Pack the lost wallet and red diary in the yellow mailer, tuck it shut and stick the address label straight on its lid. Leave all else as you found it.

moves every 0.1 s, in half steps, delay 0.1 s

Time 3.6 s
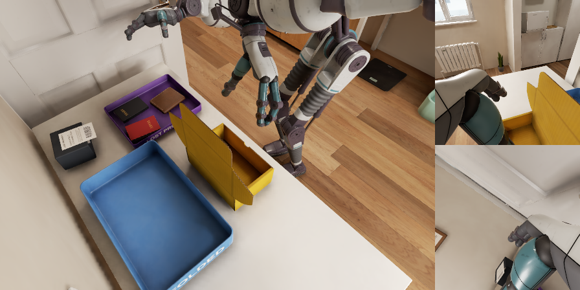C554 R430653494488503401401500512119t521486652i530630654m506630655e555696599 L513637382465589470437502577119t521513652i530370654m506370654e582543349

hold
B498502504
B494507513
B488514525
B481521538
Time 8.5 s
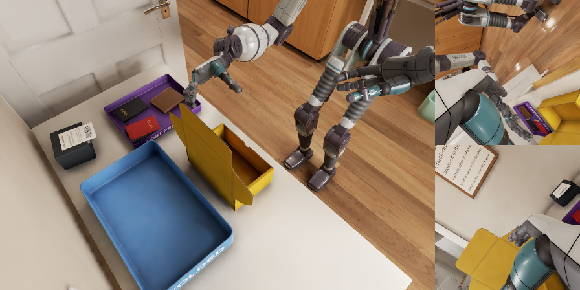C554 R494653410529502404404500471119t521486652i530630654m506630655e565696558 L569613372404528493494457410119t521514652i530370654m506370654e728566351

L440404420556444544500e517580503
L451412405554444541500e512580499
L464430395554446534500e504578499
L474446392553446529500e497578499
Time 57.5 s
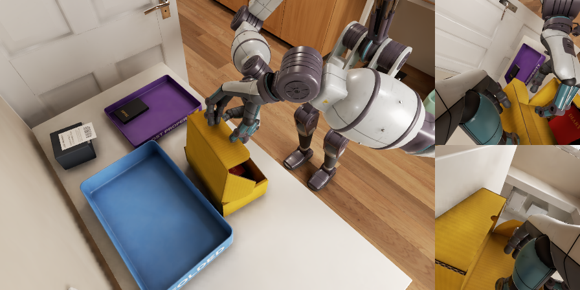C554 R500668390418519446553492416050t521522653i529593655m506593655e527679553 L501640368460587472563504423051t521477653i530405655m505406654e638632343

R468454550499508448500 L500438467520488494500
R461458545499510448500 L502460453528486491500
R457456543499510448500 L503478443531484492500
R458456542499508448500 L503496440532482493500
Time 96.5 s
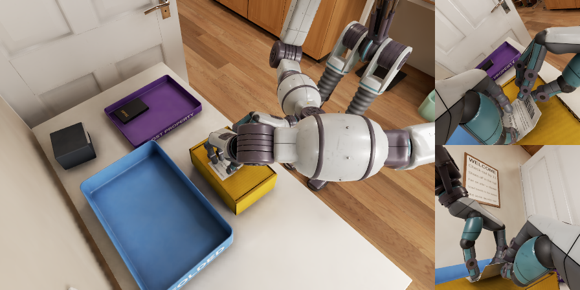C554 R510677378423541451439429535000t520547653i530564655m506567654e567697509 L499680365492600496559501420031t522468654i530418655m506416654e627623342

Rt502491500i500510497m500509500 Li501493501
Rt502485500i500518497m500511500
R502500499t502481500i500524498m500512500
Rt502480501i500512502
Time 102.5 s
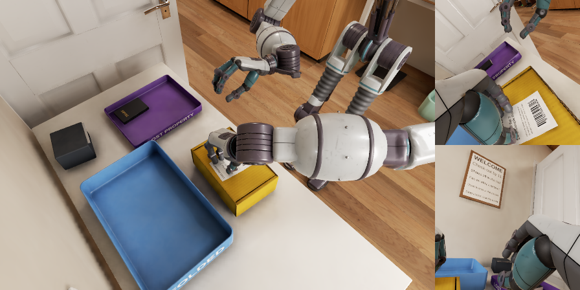C554 R502664423434554448433426509027t521535653i530582655m506582654e550690560 L499680365492600495559501419031t521468654i530417655m506417654e627623342

L488482489t500500499i500500499
L479496483t500499499
L482516488e480498506
R498502501 L492524496
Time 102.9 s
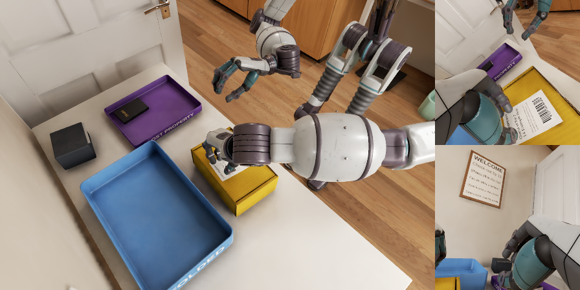C554 R502664423433554448433426509027t521535653i530582655m506582654e550690560 L497678363492600496557501418031t521468653i530417655m506417654e624622343

L500520500
L502506499
L503492498
L507480500
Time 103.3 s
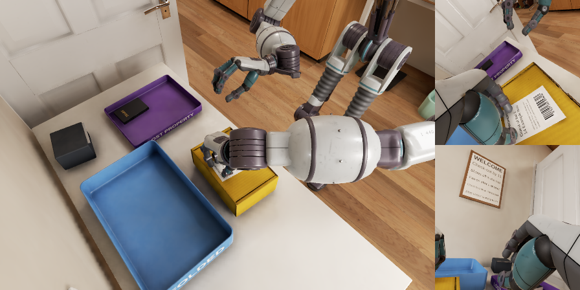C554 R502664423434554448433426509027t521535653i530582655m506582654e550690560 L496680363492600496557501418030t521467653i530417654m506417654e623622343

L532482519
L556498537
L545516532
L518524512500500500500
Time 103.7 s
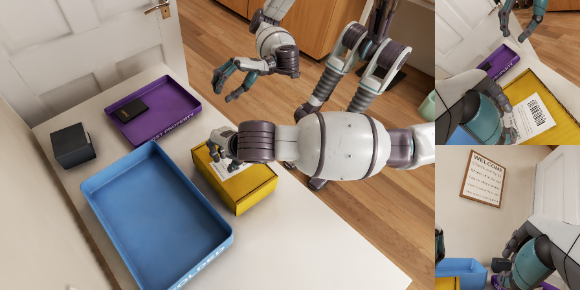C554 R501664423434554448433426509027t521535653i530582655m506582654e550690560 L502678366492600495557501418030t521467653i530417654m506417654e630622341

L500520500
L496510498
L499490498e499488496
L507478500
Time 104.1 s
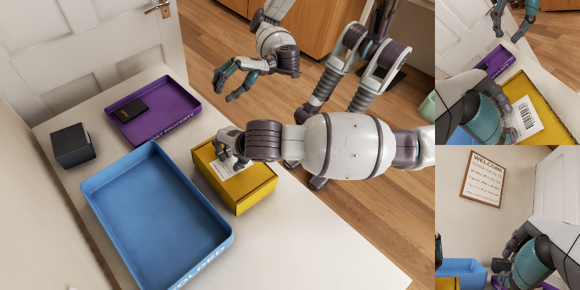C554 R501664423434554448433426509027t521535653i530582655m506582654e550690560 L504681368492600495557501418030t521467653i530417654m506417654e632624341

L530480516
L549498534
L539518529
L514526510
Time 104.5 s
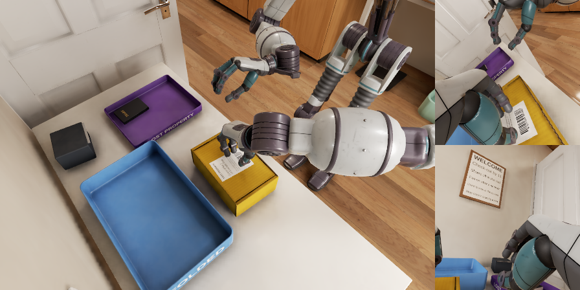C554 R501664423434554448433426509027t521535653i530582655m506582654e550690560 L510678371492600495557500418030t521467653i530417654m506417654e637622339

L500522500
hold
hold
hold
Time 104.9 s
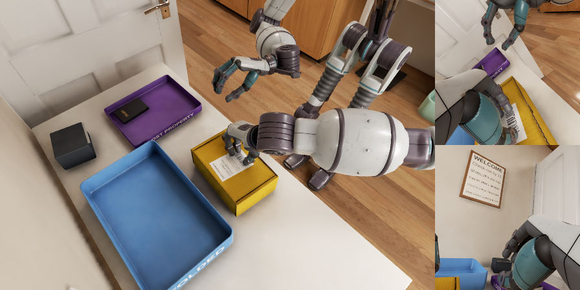C554 R501664423434554448433426509027t521535653i530582655m506582654e550690560 L512681372492600495557501418030t521468653i530417654m506417654e639624339

hold
Lt500500501i500499501
Rt500497500i500502500m500502500 L499504498t500502501i500496501m500497501
Rt500494500i500506500m500505500 L499490498t500507501i500491501m500494501
Rt500491500i500509500m500509500 L501474497t500512500i501486500m500491500e503482493
Rt500489500i500511500m500511500 L511444488501496502500t500513500i500487500m500489500e517468486
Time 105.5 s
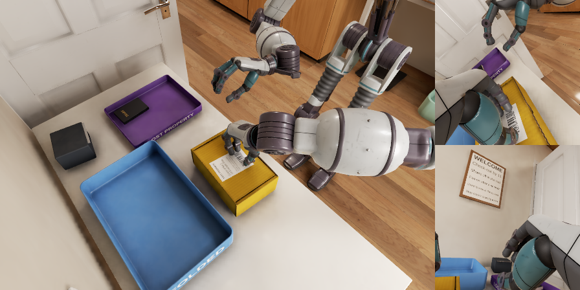C554 R501664423434554448433426509037t521530653i530587655m506587654e550690560 L512679372492600495557501418043t521473654i530409655m506411655e639622338

Rt500488500i500511500m500511500 L526428473501492502500t500511499i500491499m500489499
Rt500490500i500509500m500509500 L547436452501484504500t500506500m500493500
Rt500494500i500505500 L563454436502480506500
L571464426503476508500t500501500
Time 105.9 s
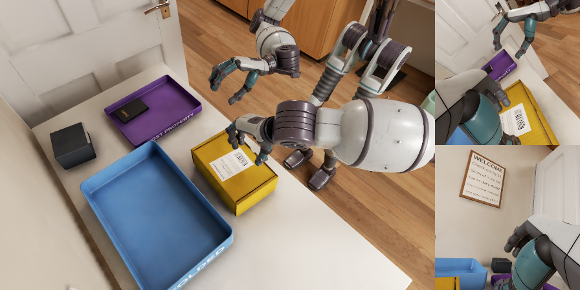C554 R501664423434554448433426509060t521518653i530598655m506598654e550690560 L518667365490599494564502423062t521483653i530401654m506401654e646617336

L571466426503476508500e602472490
L568466429502476506500
L562468435502478506500
L549476451501484504500
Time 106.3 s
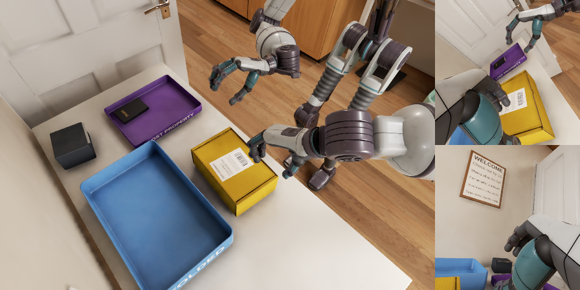C554 R501664423434554448433426509062t521517653i530599655m506600654e550690560 L533659349486599494576507435063t521483653i530400654m506401655e668612333

L531486467499490503500
L513494484
hold
hold
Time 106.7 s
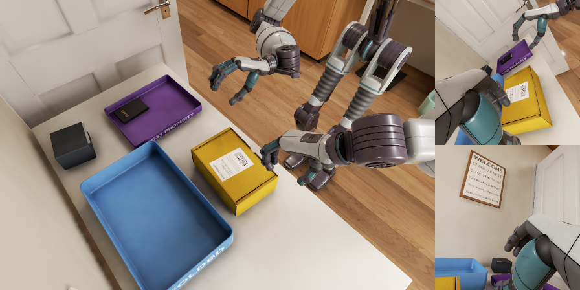C554 R501664423434554448433426509062t521517653i530599655m506600654e550690560 L539656343484598493580509440063t521483653i530400654m506401655e678609333

hold
hold
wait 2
R501500502
hold
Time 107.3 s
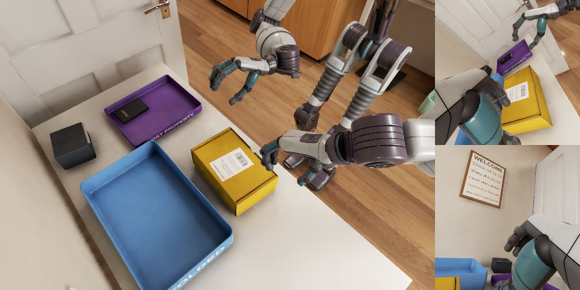C554 R501664423434554448433426509062t521517653i530599655m506600654e550690560 L539656343484598493580509440063t521483653i530400654m506401655e678609333

hold
hold
hold
hold
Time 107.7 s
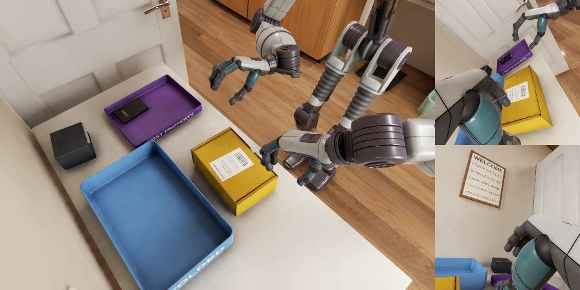C554 R502664423434554448433426509062t521517653i530599655m506600654e550690560 L539656343484598493580508440063t521483653i530400654m506401655e678609333

hold
hold
hold
hold
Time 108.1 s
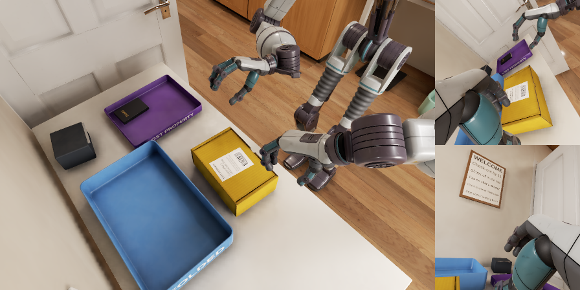C554 R502664423434554448433426509062t521517653i530599655m506600654e550690560 L538656343484598493580508440063t521483653i530400654m506401655e678609333

done
